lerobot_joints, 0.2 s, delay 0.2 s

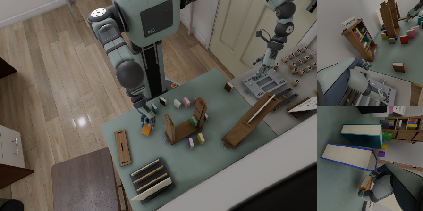R joints 98 2 5 128 20 87 -41, 397 -235 32, 48 -50 -72, 74 67 4, 24, tips 13 13 104, 13 62 105, 5 37 55, -8 34 51. L joints 121 79 40 95 37 -29 -95, 440 365 140, -17 -25 -95, -82 58 -1, 75, tips 13 5 105, 20 -83 105, 5 -84 105, -8 -34 55. Torso joints 766. Base. Camera 744 -269 891, -44 14 -89, 47 88 -9
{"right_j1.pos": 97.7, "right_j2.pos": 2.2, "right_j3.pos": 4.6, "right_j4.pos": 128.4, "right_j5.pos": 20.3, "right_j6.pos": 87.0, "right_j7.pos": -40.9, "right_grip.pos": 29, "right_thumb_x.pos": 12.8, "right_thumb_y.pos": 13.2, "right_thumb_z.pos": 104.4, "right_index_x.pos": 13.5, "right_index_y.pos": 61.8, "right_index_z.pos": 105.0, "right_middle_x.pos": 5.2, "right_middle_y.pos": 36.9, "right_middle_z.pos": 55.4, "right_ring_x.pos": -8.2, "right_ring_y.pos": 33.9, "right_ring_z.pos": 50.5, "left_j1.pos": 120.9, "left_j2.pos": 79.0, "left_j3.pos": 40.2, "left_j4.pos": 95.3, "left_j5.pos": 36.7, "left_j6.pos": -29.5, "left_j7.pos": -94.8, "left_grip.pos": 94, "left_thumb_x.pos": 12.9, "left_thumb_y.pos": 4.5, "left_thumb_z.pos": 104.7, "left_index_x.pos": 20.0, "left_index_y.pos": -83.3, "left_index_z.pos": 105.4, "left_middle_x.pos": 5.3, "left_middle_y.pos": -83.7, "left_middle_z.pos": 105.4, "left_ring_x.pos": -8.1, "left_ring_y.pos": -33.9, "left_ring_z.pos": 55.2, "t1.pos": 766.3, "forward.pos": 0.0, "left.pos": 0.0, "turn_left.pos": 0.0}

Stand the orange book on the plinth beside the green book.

{"right_j1.pos": 109.4, "right_j2.pos": 7.4, "right_j3.pos": 11.6, "right_j4.pos": 132.2, "right_j5.pos": 8.1, "right_j6.pos": 69.2, "right_j7.pos": -31.0, "right_grip.pos": 11, "right_thumb_x.pos": 13.9, "right_thumb_y.pos": 26.8, "right_thumb_z.pos": 102.4, "right_index_x.pos": 14.7, "right_index_y.pos": 48.5, "right_index_z.pos": 102.2, "right_middle_x.pos": 5.2, "right_middle_y.pos": 37.9, "right_middle_z.pos": 52.6, "right_ring_x.pos": -8.2, "right_ring_y.pos": 34.4, "right_ring_z.pos": 48.2, "left_j1.pos": 120.8, "left_j2.pos": 79.0, "left_j3.pos": 40.2, "left_j4.pos": 95.3, "left_j5.pos": 36.6, "left_j6.pos": -29.5, "left_j7.pos": -94.9, "left_grip.pos": 94, "left_thumb_x.pos": 12.8, "left_thumb_y.pos": 4.5, "left_thumb_z.pos": 104.8, "left_index_x.pos": 19.3, "left_index_y.pos": -82.9, "left_index_z.pos": 105.0, "left_middle_x.pos": 4.5, "left_middle_y.pos": -84.1, "left_middle_z.pos": 105.8, "left_ring_x.pos": -8.1, "left_ring_y.pos": -33.7, "left_ring_z.pos": 54.9, "t1.pos": 766.8, "forward.pos": -0.1, "left.pos": 0.0, "turn_left.pos": 0.0}
